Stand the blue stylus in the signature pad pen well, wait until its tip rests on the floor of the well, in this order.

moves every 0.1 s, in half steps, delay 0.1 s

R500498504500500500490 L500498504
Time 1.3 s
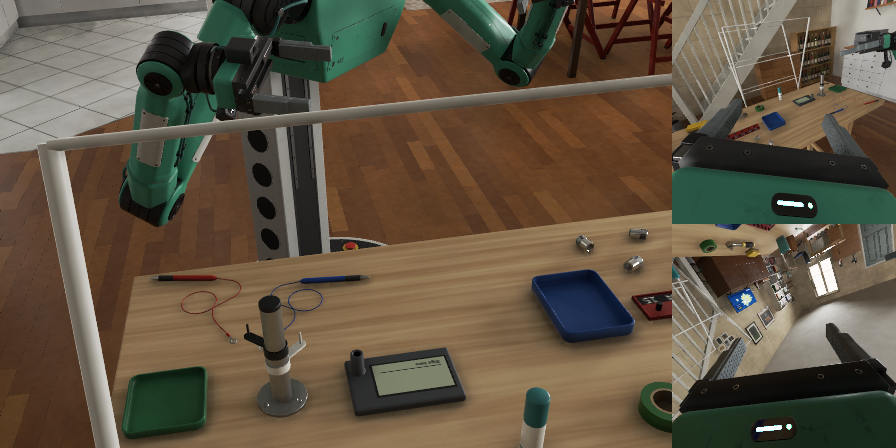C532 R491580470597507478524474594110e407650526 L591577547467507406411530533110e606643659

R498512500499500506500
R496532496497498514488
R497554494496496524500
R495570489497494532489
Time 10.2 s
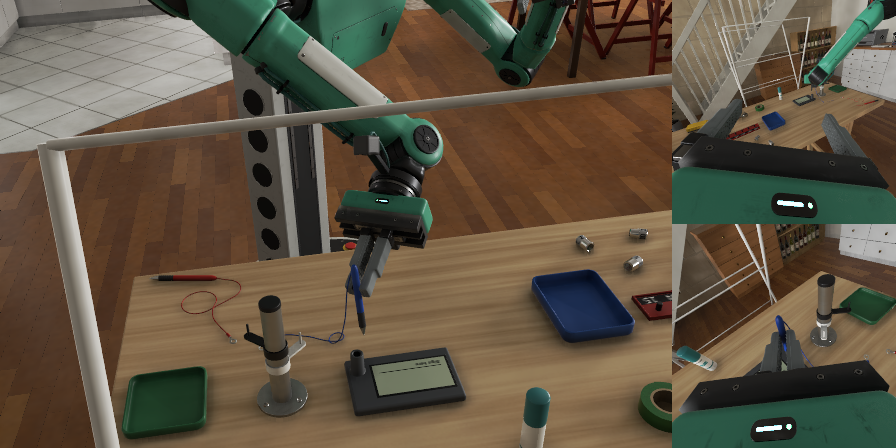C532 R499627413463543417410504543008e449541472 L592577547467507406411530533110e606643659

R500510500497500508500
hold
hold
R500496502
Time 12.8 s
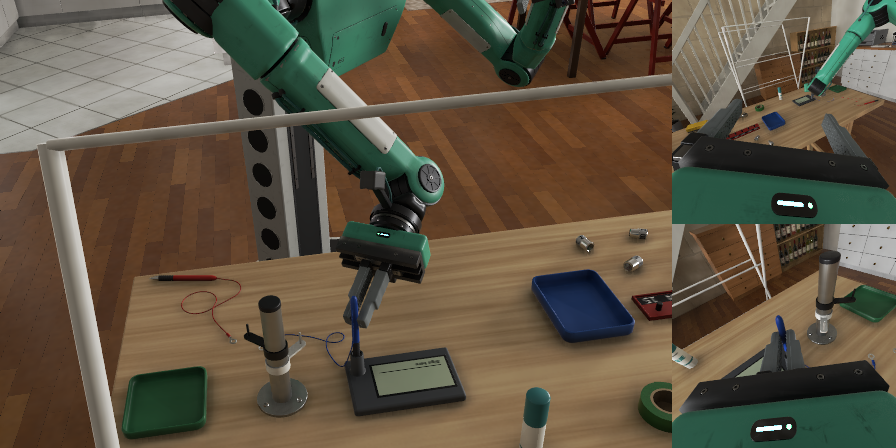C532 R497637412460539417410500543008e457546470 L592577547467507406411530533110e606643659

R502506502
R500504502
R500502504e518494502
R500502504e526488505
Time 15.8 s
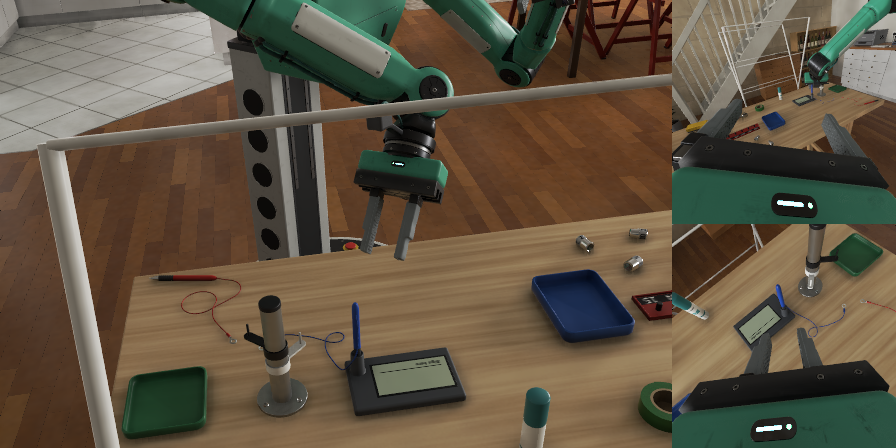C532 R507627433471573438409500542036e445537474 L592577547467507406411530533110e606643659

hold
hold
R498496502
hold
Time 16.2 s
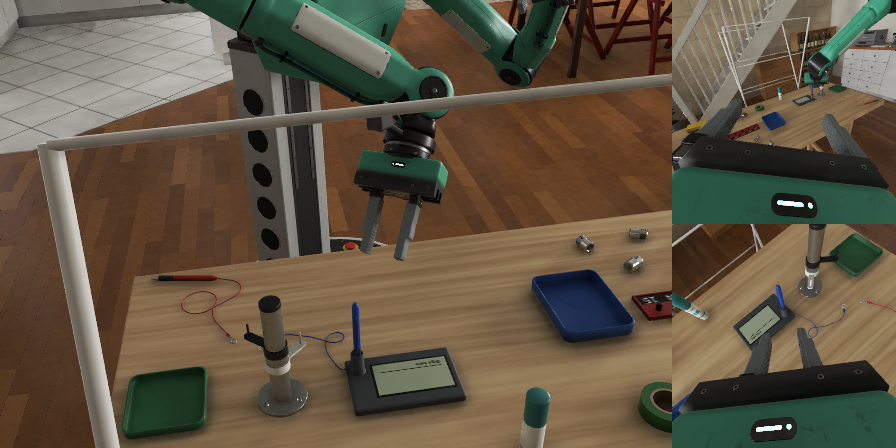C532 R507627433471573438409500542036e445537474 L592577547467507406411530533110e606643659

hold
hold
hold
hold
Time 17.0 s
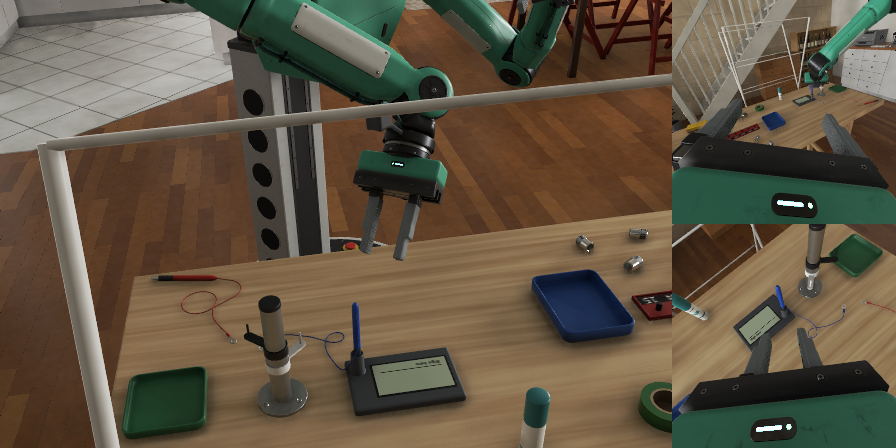C532 R507627433471573438409500542036e445537474 L592577547467507406411530533110e606643659

hold
hold
hold
hold
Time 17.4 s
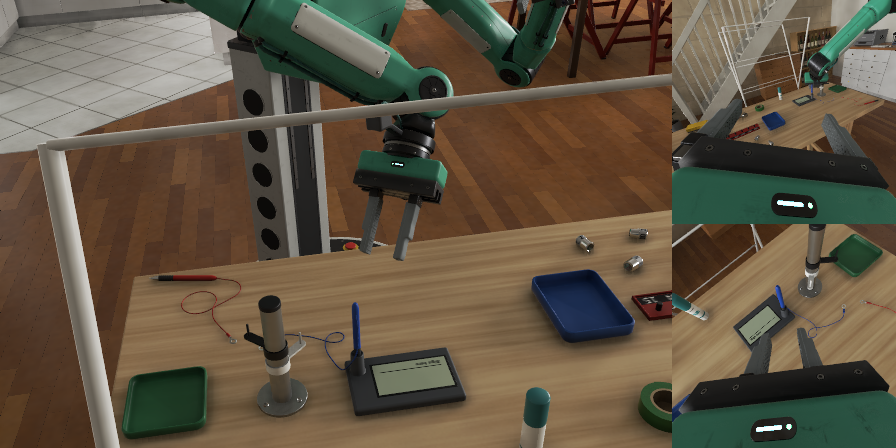C532 R507627433471573438409500542036e445537474 L592577547467507406411530533110e606643659

hold
hold
hold
hold
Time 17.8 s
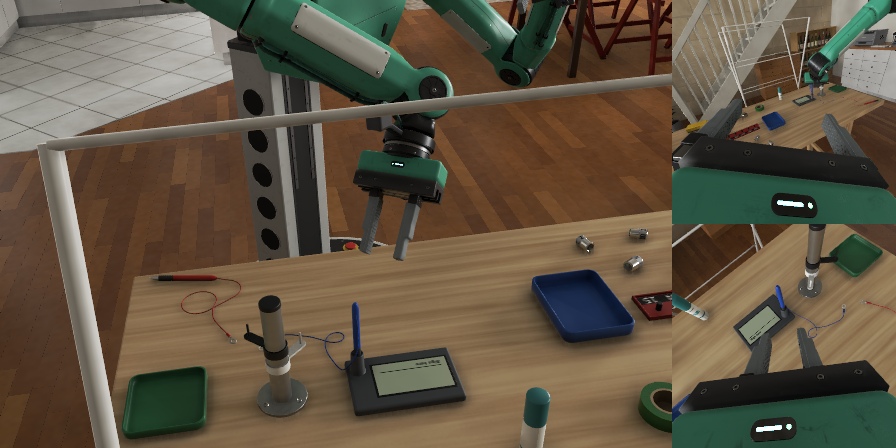C532 R507627433471573438409500542036e445537474 L592577547467507406411530533110e606643659

done
